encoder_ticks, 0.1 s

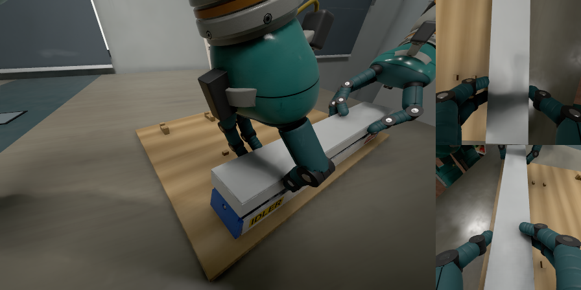R joints 62 91 -60 92 -38 75 148, 403 -328 78, -23 69 -68, 87 46 17, 42, tips 0 -29 145, 12 23 145, -12 37 147. L joints 87 24 -67 122 -124 89 -50, 324 -111 76, 14 -33 -93, -94 -35 -2, 50, tips 0 34 145, 12 -33 146, -12 -33 146. Torso joints 412. Base. Head -12 35. Camera 186 -18 209, 80 -17 -57, -21 -98 0
2748,3086,1365,3090,1613,2901,3731,42,0,-29,145,12,23,145,-12,37,147,3034,2316,1284,3439,635,3060,1482,50,0,34,145,12,-33,146,-12,-33,146,412,0,0,2048,1912,2442

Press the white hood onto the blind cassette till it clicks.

2749,3085,1364,3085,1610,2902,3730,27,0,-17,142,12,26,146,-12,16,142,3033,2317,1283,3438,637,3059,1479,35,0,12,139,12,-15,142,-12,-15,142,412,0,0,2048,1911,2442
